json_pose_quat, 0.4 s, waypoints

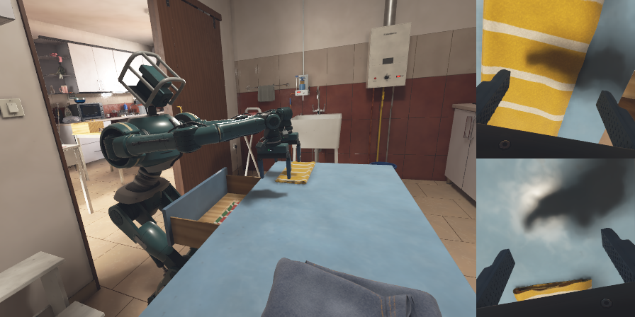R 607 -20 868, 5 0 -100, -100 0 -5, 95. L 606 196 872, 5 1 -100, -100 0 -5, 94. Base. Camera 841 -858 1172, -40 88 -25, 91 40 -8
{"right": {"position": [0.607, -0.020, 0.868], "rotation": [0.020, -0.707, 0.707, -0.019], "gripper": 0.095}, "left": {"position": [0.606, 0.196, 0.872], "rotation": [0.023, -0.707, 0.707, -0.014], "gripper": 0.094}, "base": [0.000, 0.000, 0.000]}

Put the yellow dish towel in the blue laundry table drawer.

{"base": [-0.002, 0.063, -0.001]}
